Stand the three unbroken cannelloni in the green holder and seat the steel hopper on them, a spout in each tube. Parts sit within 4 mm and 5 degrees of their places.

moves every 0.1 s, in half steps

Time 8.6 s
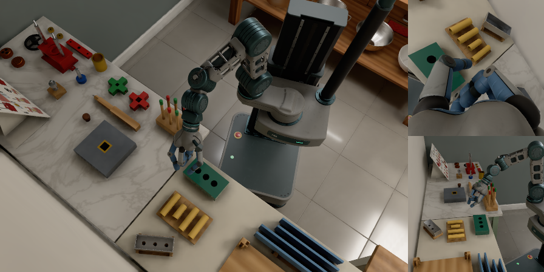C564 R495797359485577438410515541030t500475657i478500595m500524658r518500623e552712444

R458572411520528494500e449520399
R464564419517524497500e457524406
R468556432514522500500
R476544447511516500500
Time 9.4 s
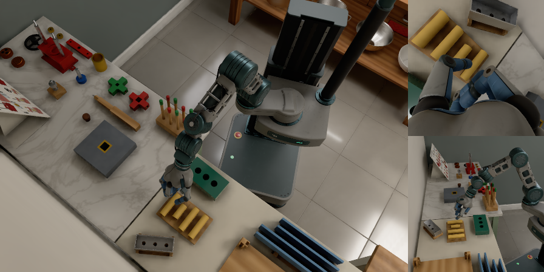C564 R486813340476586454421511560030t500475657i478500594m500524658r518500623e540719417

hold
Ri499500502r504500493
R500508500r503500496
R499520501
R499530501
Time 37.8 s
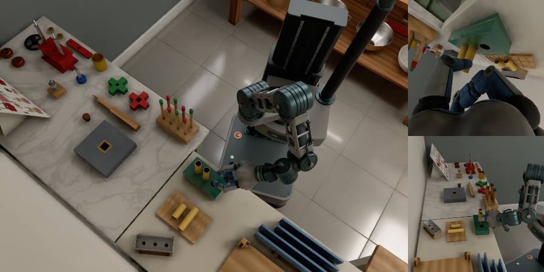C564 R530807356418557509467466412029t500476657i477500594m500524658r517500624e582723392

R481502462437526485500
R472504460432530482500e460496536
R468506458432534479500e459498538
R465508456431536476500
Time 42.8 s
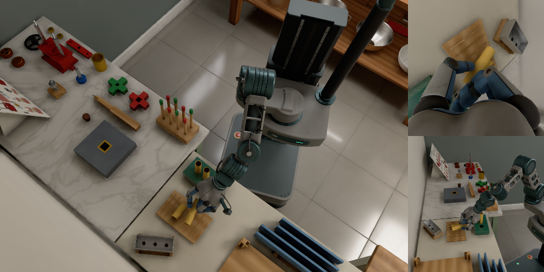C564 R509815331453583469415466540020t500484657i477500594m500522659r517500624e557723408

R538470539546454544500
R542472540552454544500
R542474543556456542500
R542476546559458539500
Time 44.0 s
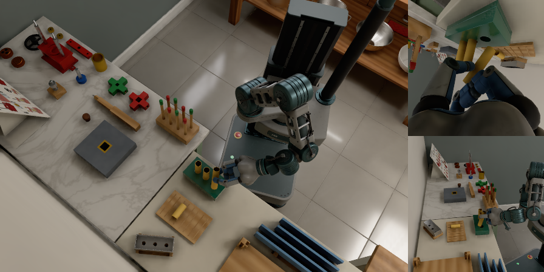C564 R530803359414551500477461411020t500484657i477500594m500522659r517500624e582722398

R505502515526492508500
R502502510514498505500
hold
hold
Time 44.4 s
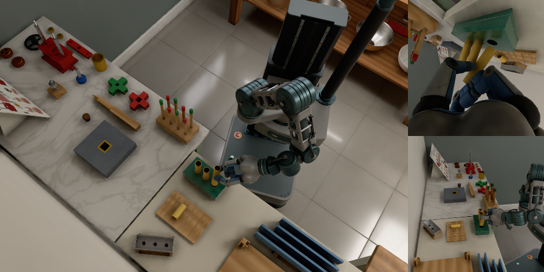C564 R530803360412548503480468407020t500484657i477500594m500522659r517500624e585723396

R499500501
hold
hold
R500510503494500500500
R499518504490500502500
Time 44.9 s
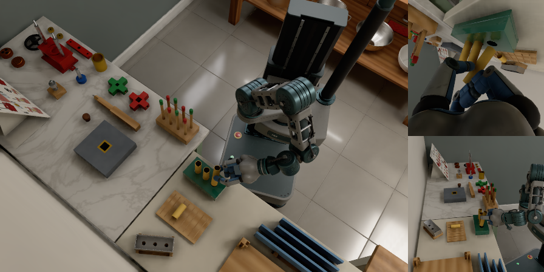C564 R530805361412548502479466408020t500484657i477500594m500522659r517500624e585723396

R499520504
R500516503
R502510504503498500500
R502506504504498498500
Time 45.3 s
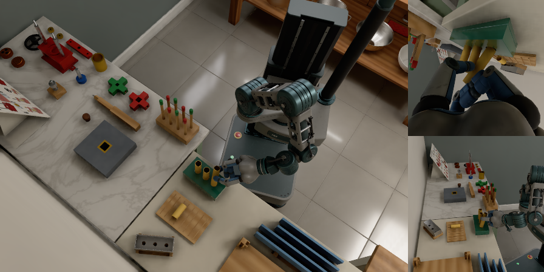C564 R530807362412547501481465408020t500484657i477500594m500522659r517500624e586725395

R500504500508500497500
R500504494511502497500
R498504487520500497500
R497504483525500494500
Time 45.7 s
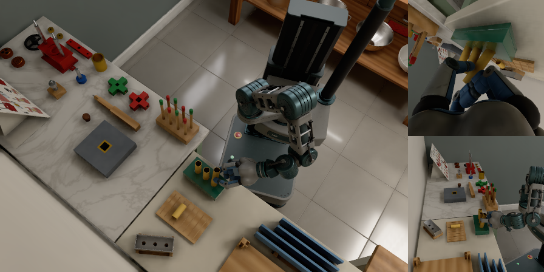C564 R530808360413549507480476405020t500484657i477500594m500522659r517500624e586725393

R495508482528500494500
R495512485527500495500
R497516486521500495500
R498518490514500497500
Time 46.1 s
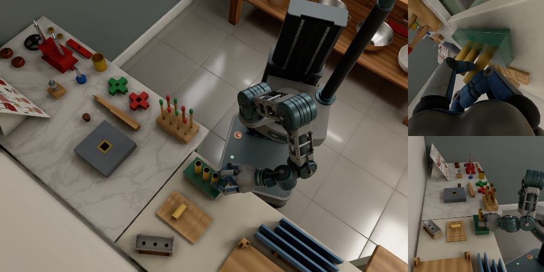C564 R529811357415550516478494403020t500484657i477500594m500522659r517500624e585728385

R498514496
R501504499503500500500
R500500500
hold
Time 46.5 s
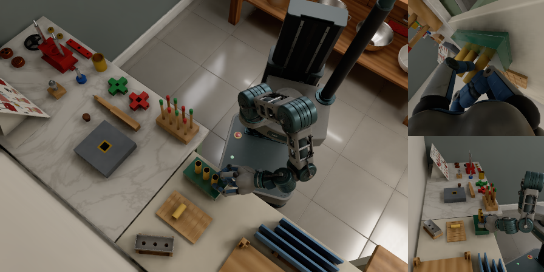C564 R529812357415550517478496402020t500484657i477500594m500522660r517500624e586729382

Rt500497500m500502500
hold
Rt500491504m500506502
Rt500491504m500506502
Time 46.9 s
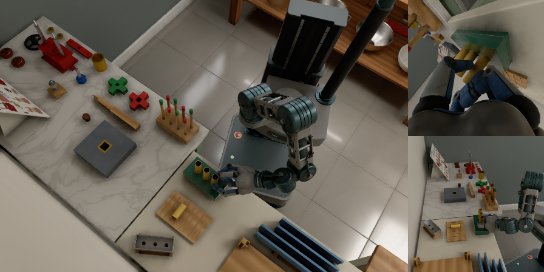C564 R529812357415550517479496402029t500478659i477500594m500526660r517500624e586729382

Rt500491504m500506502
Rt500491503m500506502
Rt500490503m500506502
Rt500490502m500506501
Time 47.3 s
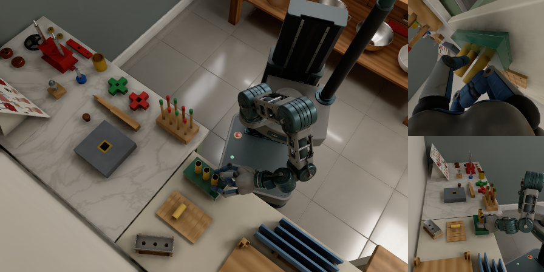C564 R529812357415550517479496402045t500468663i477500594m500531662r517500624e586729382

Rt500490502m500506501
Rt500490502m500506501
Rt500490501m500506501
Rt500490501m500506501
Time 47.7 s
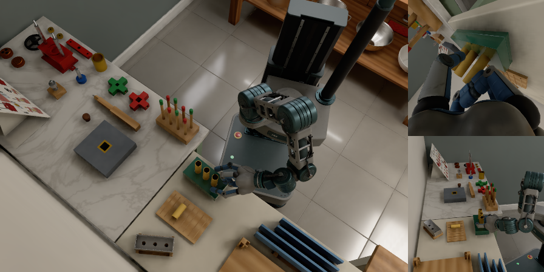C564 R529812357415550517479496402066t500454665i477500594m500539664r517500624e586729382

Rt500490501m500506501
R503498500t500480499i499500504m500515501r507500489
R510494498t500482498m500515501
R521486495t500484497m500515500
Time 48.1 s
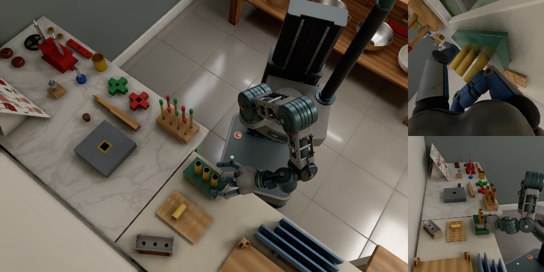C564 R530812357415550517478496402094t500437665i477500595m500550665r517500623e586729383

R535480492t500484496m500514500r507500489
R541476489499500499500t500484495m500512499
R529474478487502496500t500484495m500512499
R510476463474504492500m500510498
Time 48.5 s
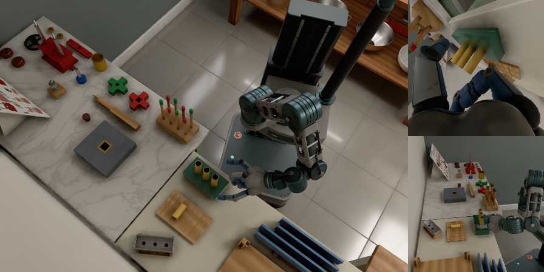C564 R537806353416553514478491403131t500416659i477500595m500566664r517500623e589726384

R489480448457508487500m500509498
R470482439444512480500m500509497
R449486432436518472500m500509497
R432490427433522466500m500509497
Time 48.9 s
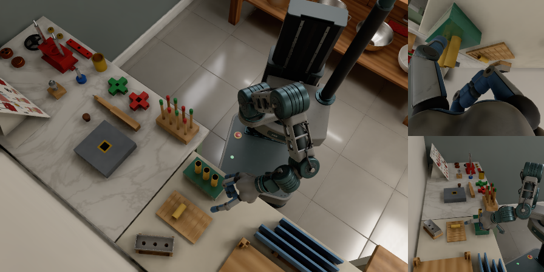C564 R532804341425566500466462414143t500413658i477500595m500575662r517500623e579722391

R416496423432524461500m500510497
R402500423432526458500m500509497e415502549
R392502425435528455500
R388506429439530451500
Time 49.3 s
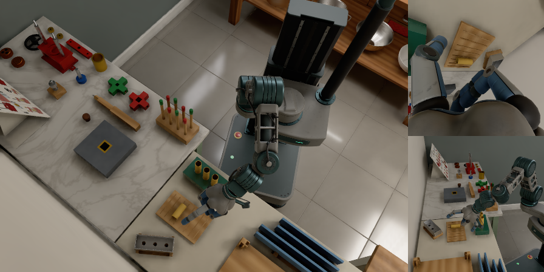C564 R510804322448582476433443452154t500413658i478500595m500586658r517500623e562722398

R385514429443530446500m500502499
R382518435449532443500
R384518442455532440500
R391520446460530440500
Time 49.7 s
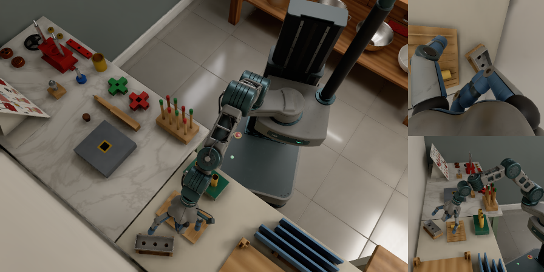C564 R490807309471587459409462485155t500413658i478500595m500587658r517500623e541729397

R404520456466526446500
R418520464473522453500
R441516475482516464500
R463514484489510476500
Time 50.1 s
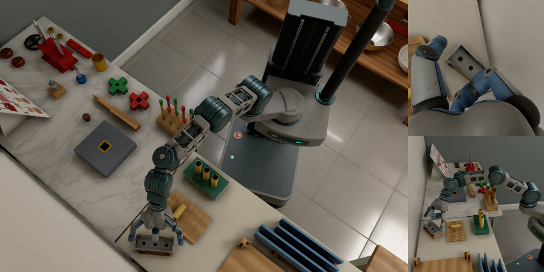C564 R473811300493584446400496507155t500413658i477500595m500587658r517500623e522744390

R483508492494506489500
hold
hold
hold
R499512501
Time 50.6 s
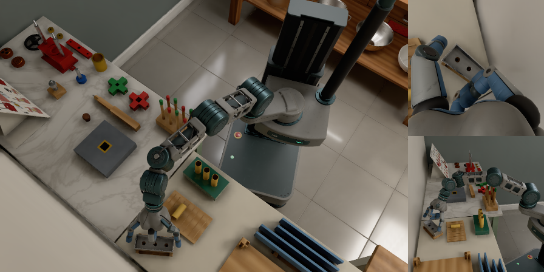C564 R471812300495583445400500509155t500413658i477500595m500587658r517500623e519748389

R500526503
R500534503
R500532500
R500526500
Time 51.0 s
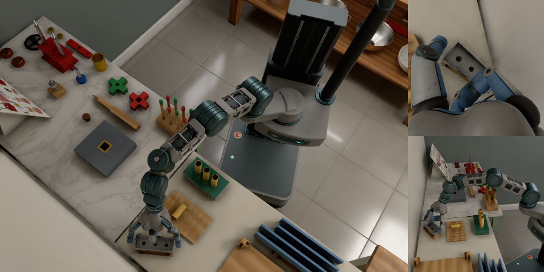C564 R471818300495583445400499509155t500413658i477500595m500587658r517500623e519750389

R500520500
R500510500
hold
hold
